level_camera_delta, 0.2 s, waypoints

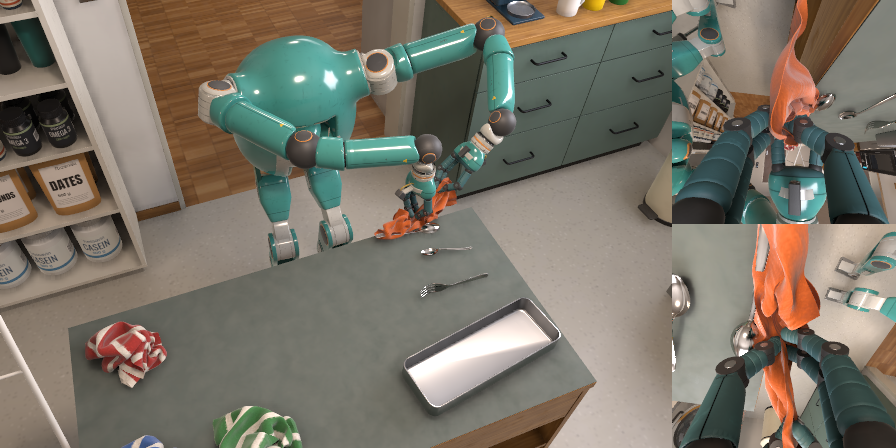R 211 1211 1091, -2 100 2, -62 -2 78, 0, tips 0 -9 147, 12 5 147, -12 4 147. L 280 1175 1154, -64 71 -31, 45 2 -89, 0, tips 0 7 145, 12 -1 147, -12 -1 147. Base. Camera 2101, -1 76 66, 100 1 0

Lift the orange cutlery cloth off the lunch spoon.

R514492516501498497500t500536474i500472483m500475485 L512498509501498499500t500470479i500525483m500527482 B500500500
